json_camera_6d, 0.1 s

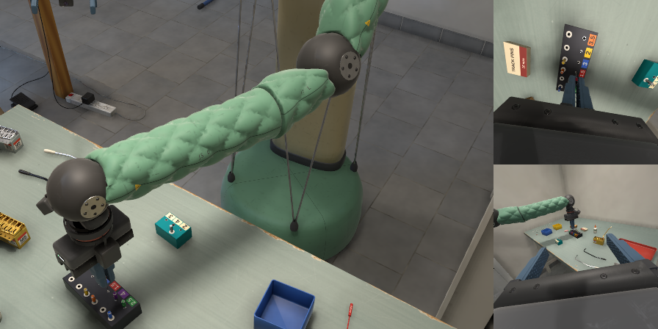R -400 -344 1179, 21 73 -65, -97 6 -24, 110. L -236 186 894, -2 72 69, 68 -50 54, 5. Camera 831, 1 -72 -69
{"right": {"position": [-0.400, -0.344, 1.179], "rotation": [0.134, -0.684, -0.717, -0.969, 0.062, -0.240], "gripper": 0.110}, "left": {"position": [-0.236, 0.186, 0.894], "rotation": [-0.736, -0.475, 0.482, 0.676, -0.501, 0.540], "gripper": 0.005}}

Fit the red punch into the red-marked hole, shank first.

{"right": {"position": [-0.400, -0.344, 1.179], "rotation": [0.135, -0.684, -0.716, -0.969, 0.060, -0.241], "gripper": 0.110}, "left": {"position": [-0.236, 0.189, 0.898], "rotation": [-0.736, -0.471, 0.486, 0.677, -0.501, 0.540], "gripper": 0.000}}
